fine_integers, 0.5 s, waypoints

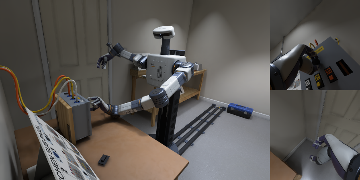R 444 -360 300, 49 13 -86, 26 -97 0, 32, tips 15 23 124, 23 71 126, 6 70 125, -10 40 65, -21 39 60. L 731 -5 144, 100 3 -6, -6 3 -100, 20, tips 16 -25 124, 23 -60 124, 5 -60 123, -10 -43 56, -22 -41 51. Base. Camera 989 719 497, -63 -71 -32, -76 65 4
44388,-35984,30010,-29442,-3930,-7984,3220,1462,2342,12422,2321,7087,12575,621,7037,12520,-988,3990,6550,-2121,3880,5957,73111,-541,14399,-12426,12464,-11393,1992,1590,-2485,12445,2267,-5978,12425,460,-5978,12260,-1045,-4292,5573,-2202,-4141,5090,0,0,0

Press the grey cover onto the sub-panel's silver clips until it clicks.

44900,-36028,29740,-29453,-3927,-7906,3216,1476,2348,12424,2307,7115,12579,612,7065,12523,-992,3990,6525,-2097,3886,5910,72895,-424,14224,-12437,12438,-11345,2502,1631,-2100,12445,2276,-6312,12445,437,-6292,12261,-1066,-4305,5566,-2160,-4143,5089,88,2,-5
